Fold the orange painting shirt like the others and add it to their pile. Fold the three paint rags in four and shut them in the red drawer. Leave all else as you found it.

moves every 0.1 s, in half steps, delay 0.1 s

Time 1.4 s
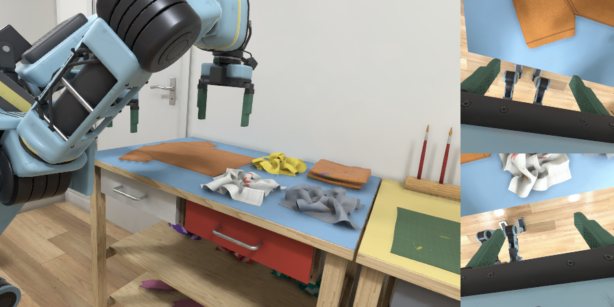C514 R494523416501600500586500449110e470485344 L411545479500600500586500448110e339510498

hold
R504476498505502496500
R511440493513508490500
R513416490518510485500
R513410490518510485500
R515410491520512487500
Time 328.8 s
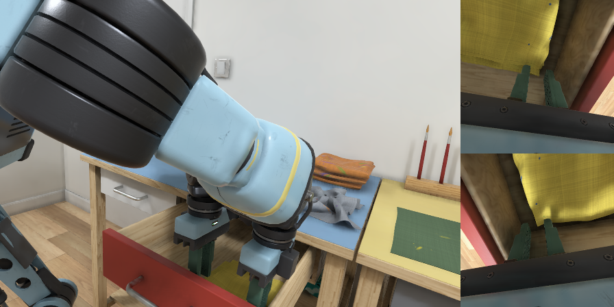C514 R516591348492600497555507583022e477501297 L490591365500600491445492417023e458501432

R506440513 L506440513e517454522
R506440520 L508440521
R506440529 L508440529
R509438536 L510438534
R509440536 L509438536
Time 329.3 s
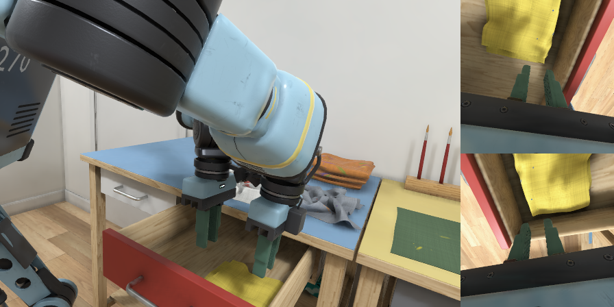C514 R518575353492600497555507583022e480493297 L492575371501600491445493417023e462489441

R510440534 L509440536
R508444533e511468521 L506444532e504458535
R505466519 L504466521
R500488507
hold
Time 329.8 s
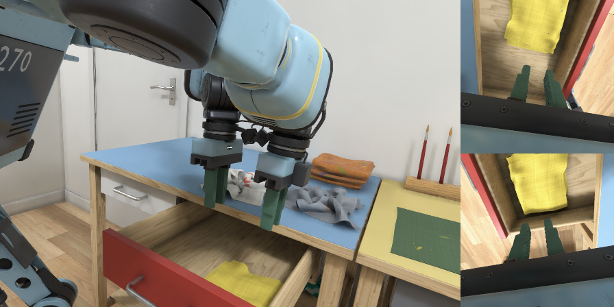C514 R520560362492600497555507583022e482486302 L494560379501600491445493417023e464479451

hold
R502492523502496497503 L495490523503514499503
R505486545503494495506 L491480546506530499505
R505482557501494494500 L489476556506534499500
R506482555501494494503 L487478555506534499503
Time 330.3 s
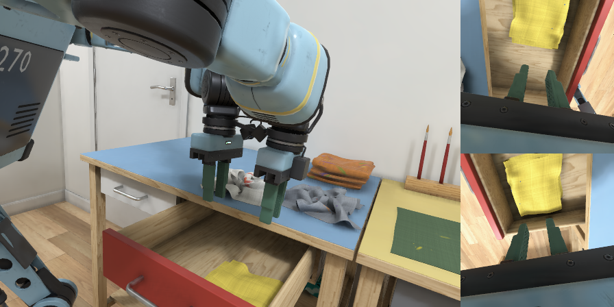C514 R520558367493600498553505585028e483486305 L493558384500600493436495423028e463477455

R507480554501492494500 L488478554506534499500
R505480553503492495500 L488478554507534500500e491472541
R504482554503494495500 L490476555507534500500e490470539
R504484554503494495503 L490478555506534499504e487476544
R502494550502494497500 L492490551503534499500e487486541
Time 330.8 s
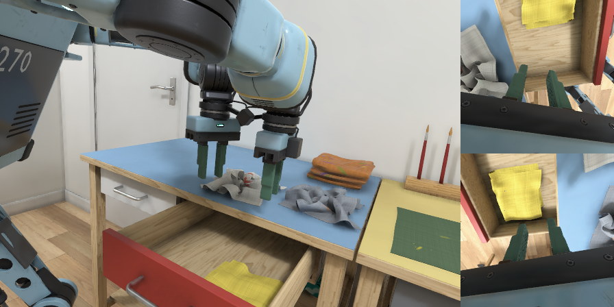C514 R522553382499600500548501588031e484485317 L489552399500600498415499447031e461471467

R499504547500494500500 L495500546502534501500
R499508544500496500500 L496504545502536501500
R499508544500496500500 L498504546502536501500
R499508544500496500500 L498504546500534500500
R498508546500496500503e493500550 L497504543500534500503
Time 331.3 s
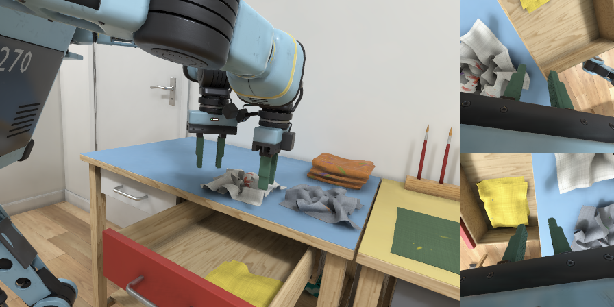C514 R522554395500600500543500590034e484486329 L488551412500600500402500479035e457469478

R499508544501494498500e493500550 L497504543500534500500
R499508544 L496504545500534500500
R499510544500496500500 L498504546500534500500
R498508546500496500500 L496506545500534500500
R498508546500494500500 L498504546500536500500e479494530
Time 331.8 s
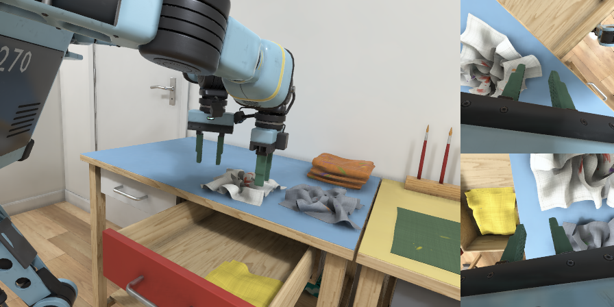C514 R521556407500600500539500592037e481487343 L487552424500600500401500511038e452469487

R498508541500496500503 L498504541500534500500
R499504525501498498500 L500502523500520500500
L498502508
hold
hold
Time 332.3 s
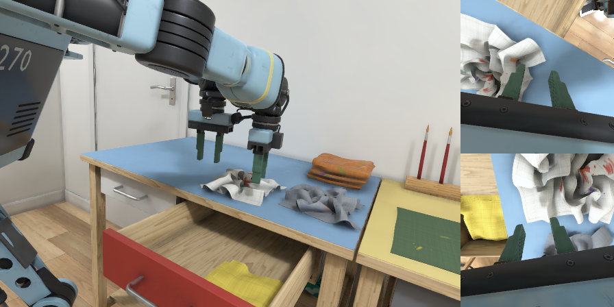C514 R521558415500600500537500593040e476488354 L486553433500600500406500533038e448469493

hold
hold
hold
R502512501 L504522500500502500500
R501526503 L508542502500504500500
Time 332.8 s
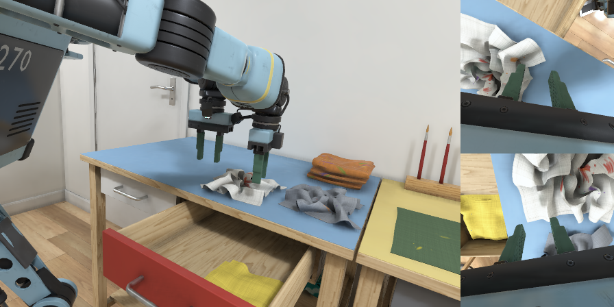C514 R521558415500600500537500593040e476488354 L486553432500600500406500533038e448469493

R500532504 L507550504500504500500
R501528503 L507546504501504498500
R499524502 L506538501
R498522499 L506528499
R500520500 L507522497e508508491
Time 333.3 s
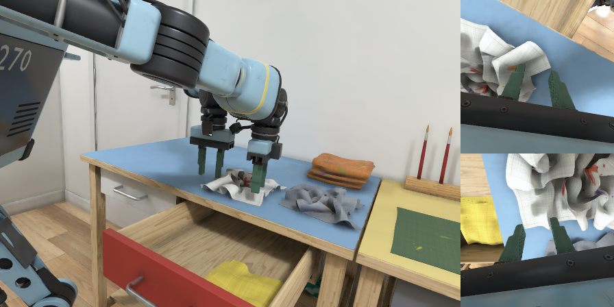C514 R521565416500600500537500593040e474492357 L488564433500600500407500536038e449476491

R500520500 L505522496e508508491
R500518500 L504520498e504510493
R502516501 L502518501
R499520502 L500520500
R500518500 L500520500
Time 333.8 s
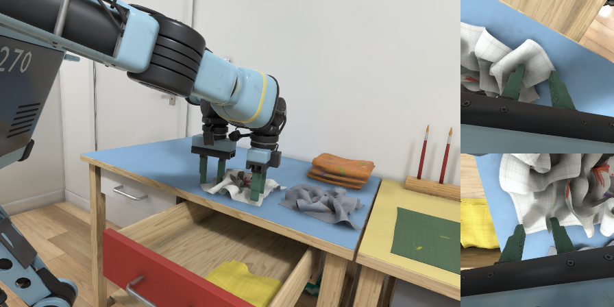C514 R521570416500600500536500593040e472495359 L489570432500600500407500536038e451479489

R500510500 L500512500
R500506500498500499497
R500506500500500500490
hold
R501506498499500502509
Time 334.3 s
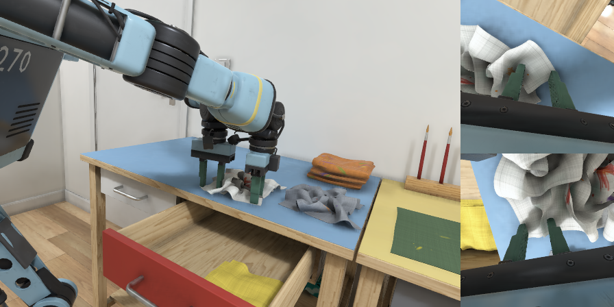C514 R521572416500600500536500593031e470496361 L489572432501600500407500536038e451480488

hold
hold
hold
R499506497500500500492 L499506502499500502494
R498506496500500500490 L496506502499500502490
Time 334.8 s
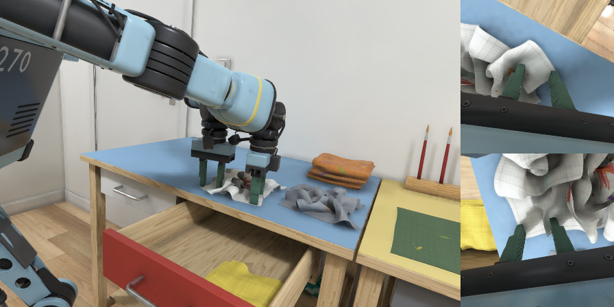C514 R521572416500600500536500593039e470496362 L489572432501600500407500536038e451480488

R499506494
R499506494500500500491 L496506502502500501490
L495506504
R498506496500500500497 L495506504502500501490
R499506494 L495506504
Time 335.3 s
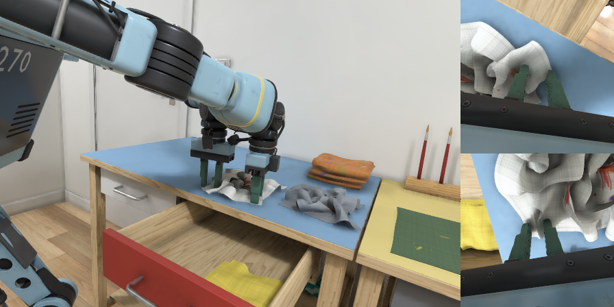C514 R521572415500600500536499593021e472496359 L489572433500600500407500536028e451480489

R499506494499500502494 L493506503502500501490
R499506494 L493506503500500500492
R498506496500500500494 L495506504499500502491
R499506494500502500494 L495506504501500503494
R500506493 L495506504502500501495
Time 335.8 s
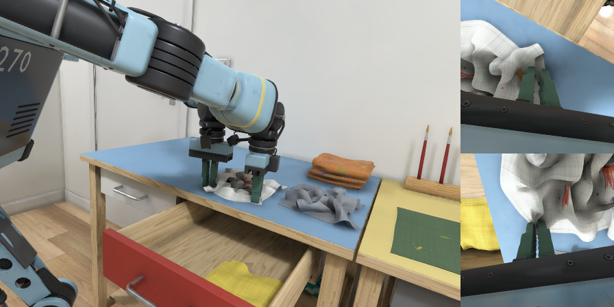C514 R520572414501600500536499593004e473496357 L488572433501600499407501536009e450480490

R499506494499500502500
hold
hold
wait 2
R499498497 L496498502
R499490497 L496490502
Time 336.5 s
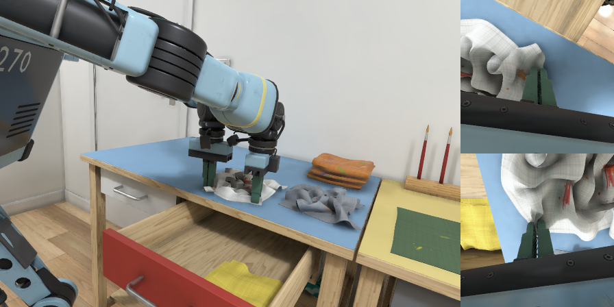C514 R520572414500600500536500593004e473496356 L488572433501600500407500536002e450480490

R501484498 L499482502
R500478500 L497478501500498500500
R500468500500506500500e511476490 L496468507499490502500
R504456498500510500500 L493456515499480502500
R506450499500512500500 L490450520500476500500
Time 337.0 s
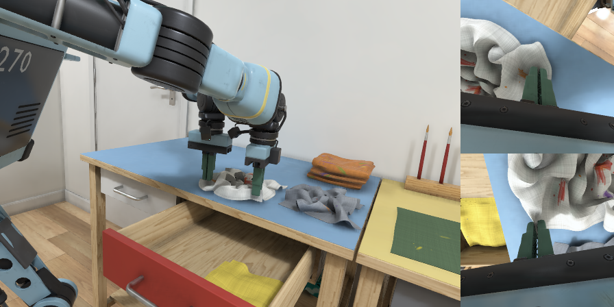C514 R520565414500600500539500592004e475493354 L487565435500600500405500531002e449477492

R503452499500512500500 L488452519500476500500e484466523
R504452500500512500500 L490452520500476500500
R504452498499512502500 L490450520500476500500
R500448496499512502500 L490446517500480500500
R497446493500514500500 L485446517502482501500
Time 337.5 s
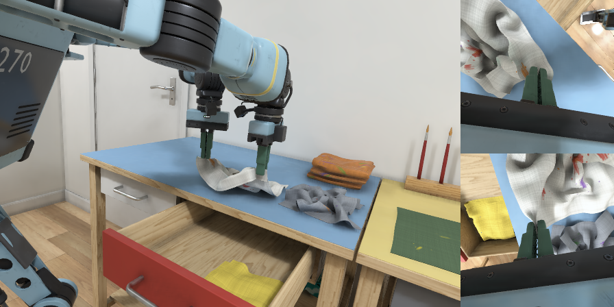C514 R521551413500600500549500587004e478486351 L484551440501600500400501509002e443468499

R494444491500514500500e512464477 L484444514501484503500
R494444491500514500500 L484444514499484502500
R495444490500514500500 L483444516500484500500
R494446491500514500500 L483446516500484500500e475470518
R494444491499514502500 L483444516500484500500e474466515
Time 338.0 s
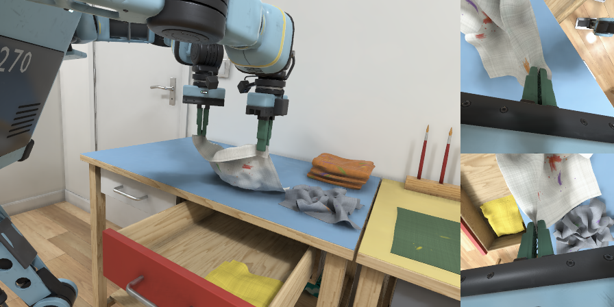C514 R520536411501600500560499580004e481477345 L479536444500600500400500493002e437461505

R492444490499514502500 L483444516499486502500
R487440487500512500500 L487440510499488502500
R483438482500512500500 L491438506502490501500
R479436480500514500500 L493434503502490501500
R479436477500514500500e503460472 L492436505500490500500
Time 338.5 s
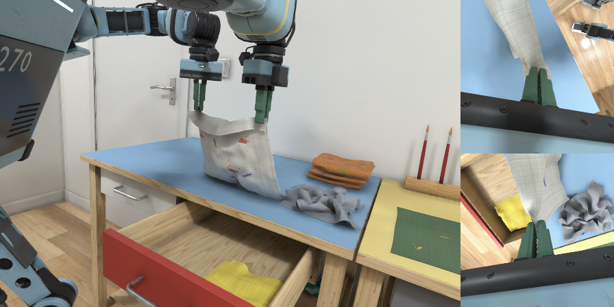C514 R516519407501600500570500571004e483469339 L476519447500600500402500481002e430453508

R478436479499514502500 L492436505500490500500
R478436479499514502500 L492436505500492500500
R478436479499514502500 L492436505499492502500e484470499
R481438481500512500500 L492440505499492502500
R488464488500508500500 L494462501
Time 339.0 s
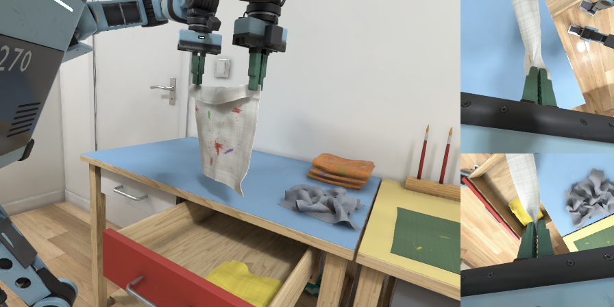C514 R510501402500600500579500561004e483459331 L474501449500600500404500473002e426446509

R495488497 L499488502502498501500
hold
hold
hold
L498500499
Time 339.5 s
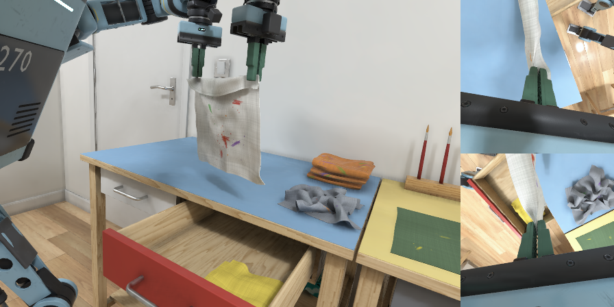C514 R509498401500600500580500560004e483457330 L474498449499600500404500471002e425444509

hold
hold
hold
hold
hold
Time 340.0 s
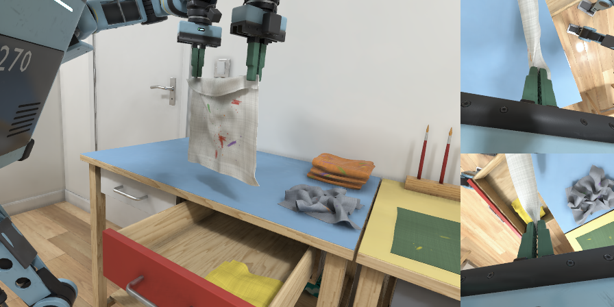C514 R509498401500600500580500560004e483457330 L474498449500600500404500471002e425444509

hold
hold
hold
hold
hold
